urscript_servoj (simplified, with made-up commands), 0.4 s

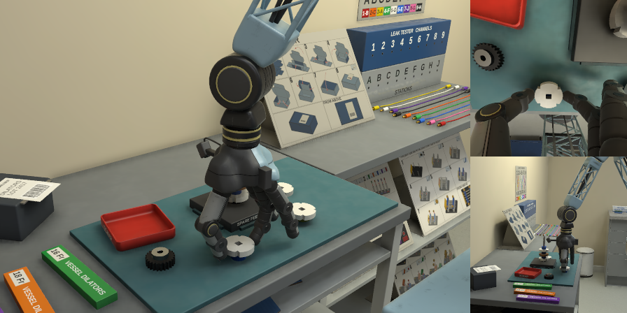R joints -3 22 16 132 -13 27 120, 505 142 43, 0 0 -100, -1 -100 0, 52, tips 0 -39 176, 30 108 170, 0 37 178, -30 99 175. Torso joints 502. Camera -60 639 505, 70 -60 -38, -65 -76 2
servoj([-0.0534, 0.3822, 0.2877, 2.3045, -0.2270, 0.4781, 2.1018])
rq_move(168)
set_thumb([0.000, -0.039, 0.176])
set_index([0.030, 0.108, 0.170])
set_middle([0.000, 0.037, 0.178])
set_ring([-0.030, 0.099, 0.175])
set_torso([0.502])

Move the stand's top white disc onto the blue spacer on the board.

servoj([-0.0200, 0.3373, 0.3081, 2.2848, -0.1908, 0.5407, 2.0541])
rq_move(153)
set_thumb([0.000, -0.043, 0.176])
set_middle([0.000, 0.040, 0.178])
set_ring([-0.030, 0.102, 0.174])
